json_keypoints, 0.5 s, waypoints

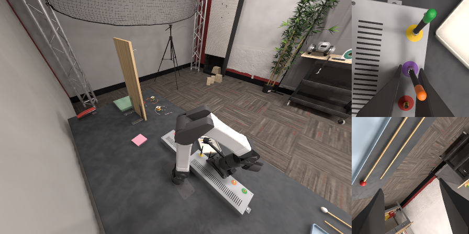R 363 -298 176, 74 4 -67, 37 81 46, 75. L 236 262 65, -2 40 -92, 100 6 1, 24. Camera -112 70 656, 44 63 -64, 82 -57 0
{"right": {"points": [274.5, -303.3, 256.6, 345.7, -336.5, 154.2, 381.0, -259.9, 198.0]}, "left": {"points": [237.8, 214.2, 175.3, 257.5, 263.0, 65.2, 213.7, 260.4, 64.9]}}

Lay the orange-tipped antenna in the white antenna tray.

{"right": {"points": [274.5, -303.7, 256.7, 345.6, -337.1, 154.3, 381.1, -260.6, 198.1]}, "left": {"points": [190.7, 214.7, 165.0, 251.5, 243.3, 63.1, 220.8, 274.6, 63.0]}}
